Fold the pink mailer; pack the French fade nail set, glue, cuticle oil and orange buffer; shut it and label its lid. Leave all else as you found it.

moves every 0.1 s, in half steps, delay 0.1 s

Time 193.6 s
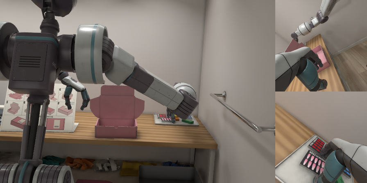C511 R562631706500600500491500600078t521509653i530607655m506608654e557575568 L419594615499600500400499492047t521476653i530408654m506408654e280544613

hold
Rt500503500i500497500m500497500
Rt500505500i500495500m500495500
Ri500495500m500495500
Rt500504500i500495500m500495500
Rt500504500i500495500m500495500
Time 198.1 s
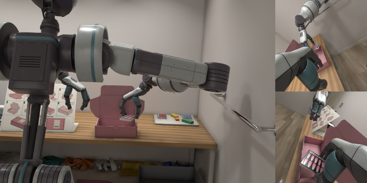C511 R491607631500600500409500542061t522517653i530597654m506598655e580538530 L419593615499600500400499492047t521476653i530408654m506408654e280544613

R396504521500480500500
R405504518500482500500
R427502514500486500500
R462502507
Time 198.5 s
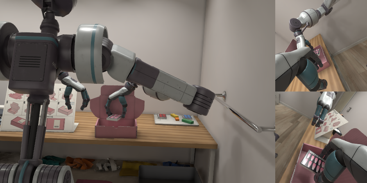C511 R470608635500600500404500529061t522517653i530597654m506598655e570565545 L419594615499600500400499492047t521476653i530408654m506408654e280544613

R489500502
hold
hold
hold
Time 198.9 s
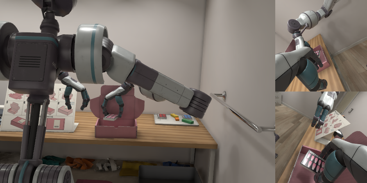C511 R468608636500600500404500527061t522517653i530597654m506598655e567570549 L419593615499600500400499492047t521476653i530408654m506408654e280544613

hold
hold
hold
R502530499
R500560500
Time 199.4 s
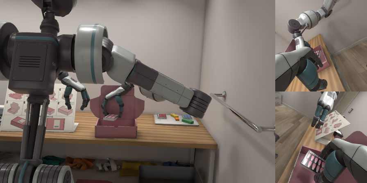C511 R468608636500600500404500527061t522517653i530597654m506598655e567570549 L419594615499600500400499492047t521476653i530408654m506408654e280544613

R500576500
R501572502
R500560500t500513499m501495499
R499546498
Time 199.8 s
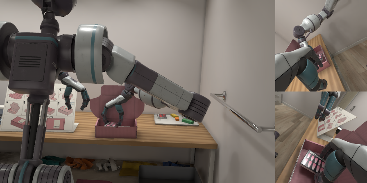C511 R468622636500600500404500527061t522517653i530597654m506598655e565574546 L419594615499600500400499492047t521476653i530408654m506408654e280544613

R500534500
R502528499
R500516500
R500506500
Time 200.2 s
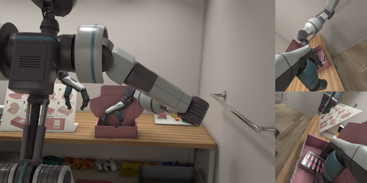C511 R468630636500600500404500527061t521517653i530597654m506598655e564577545 L419593615499600500400499492047t521476653i530408654m506408654e280544613

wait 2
Rt500509499i500495500m500497499
Rt500503500i500498500m500499500
Rt500499500i500501500m500501500
hold
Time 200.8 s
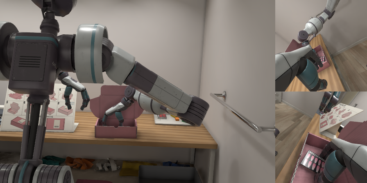C511 R468631636500600500404500527063t521515653i530598655m506598655e564577544 L419594615499600500400499492047t521476653i530408654m506408654e280544613

Ri500501500m500501500
Rt500499500i500501500m500501500
Rt500497500i500503500m500503500
Rt500493500i500508500m500508500
Rt500495500i500509500m500509500
Rt500498500i500508500m499508500
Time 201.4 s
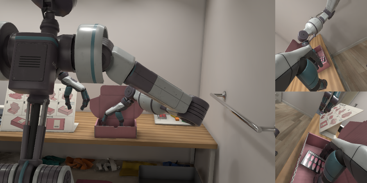C511 R468631636500600500404500527073t521510653i530604655m506604654e564577544 L419594615499600500400499492047t521476653i530408654m506408654e280544613

Ri500501500m499505500
hold
Ri500498500
hold
Rm500500501
R500494500t500501500i500498500
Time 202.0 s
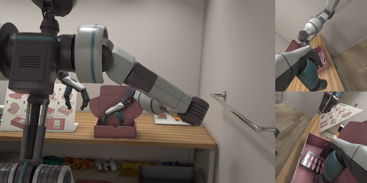C511 R468631636500600500404500527078t521510653i530607655m506610654e564577544 L419593615499600500400499492047t521476653i530408654m506408654e280544613

R500462500t500505500i500495500m500495500
R501428502t500508500i500492500m500491500
R506402499500502500500t500510500i500490500m500489500
R515402493500508500500t500510500i500489500m500489500
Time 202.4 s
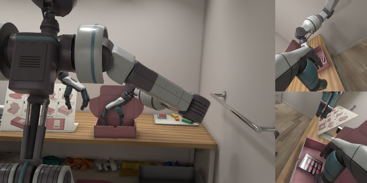C511 R468621636500600500404500528066t521515653i530600655m506603655e565574545 L419593615499600500400499492047t521476653i530408654m506408654e280544613

R545426482500520500500t500510500i500495500m500489500
R571458471498530501500t500502500i500495500m500494500
R579478468498532501500t500502500m500495500
R573486474500530500500t500502499m500498499
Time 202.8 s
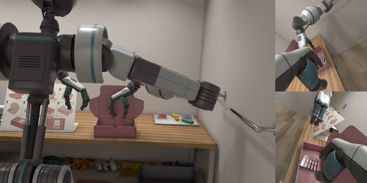C511 R479607632500600500410500543047t521524653i530591655m506591655e574559539 L419594615499600500400499492047t521476653i530408654m506408654e280544613

R566492481500530500500t500499500m500499500
R561494489500528500500t500502500i500499500
R559494492500526500500t501510499i500493499m500496500e510322489
R567494494500526500500t500501500i500499500m500499500e499334494
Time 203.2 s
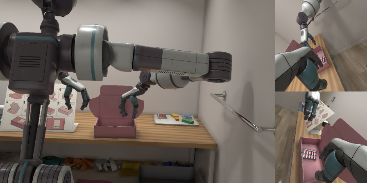C511 R492605628500600500421500561044t521526653i530589655m506590655e582527528 L419594615499600500400499492047t521476653i530408654m506408654e280544613

R581496495500532500500t500499500i500502500m500501500e488350491
R592500498500538500500m500502500
R597496502502538499500
R595502503502538499500
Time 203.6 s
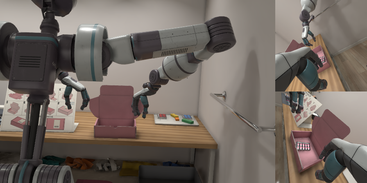C511 R509604627500600500438500578042t522527653i530590654m506589655e580495526 L419593615499600500400499492047t521476653i530408654m506408654e280544613

R595500506500538500500
R591500510499538498500
R585500524499538498500
R574500537499538498500
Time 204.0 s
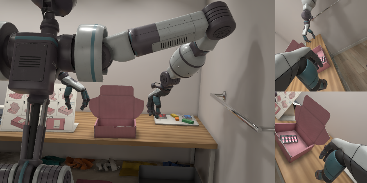C511 R529605629500600500462500592043t522527653i530590654m506589654e577481523 L419593615499600500400499492047t521476653i530408654m506408654e280544613

R564500555501540497500
R555502567501540497500
R548502579502538499500
R545500585502538499500
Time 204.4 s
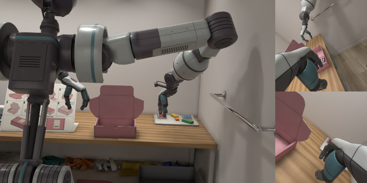C511 R542605641499600499489501599043t522527653i530590654m506589654e579491521 L419593615499600500400499492047t521476653i530408654m506408654e280544613

R543500586501538497500
R541500587501540497500
R537500588501540497500
R532500591501538497500
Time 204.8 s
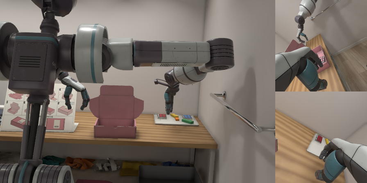C511 R551605659499600499518501598043t522527653i530590654m506589654e582514526 L419593615499600500400499492047t521476653i530408654m506408654e280544613

R528502593501538497500
R526502592501540497500
R522502594501540497500
R519502594501538497500
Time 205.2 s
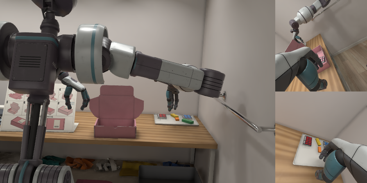C511 R558605678498600500545501589043t522527653i530590654m506589654e578545539 L419593615499600500400499492047t521476653i530408654m506408654e280544613

R519502594500538496500
R521500592500538496500e443558610
R519500594501540497500
R520502595501540497500
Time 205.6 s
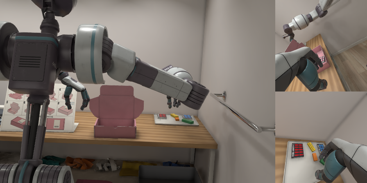C511 R563605697499600499568501573043t522527653i530590654m506589654e567562561 L419594615499600500400499492047t521476653i530408654m506408654e280544613

R518510595501538497500
R520518595501538497500
R520530595501540497500
R517538593500538496500
